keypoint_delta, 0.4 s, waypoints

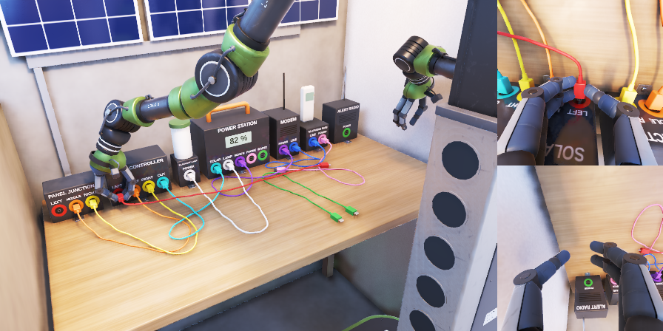R 476 434 1126, -8 99 15, -88 0 -47, 30, tips 0 -24 145, 12 23 147, -12 23 146. L -384 539 922, 5 99 11, -90 9 -44, 10, tips 0 13 144, 12 -14 146, -12 -13 146. Base. Camera 584, -2 45 89, 100 4 0

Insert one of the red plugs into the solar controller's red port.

R500500500496500498504500503t500500500i500500500m500500500 L493498513508499505491500497t500465478i500535478m500536477 B500500500
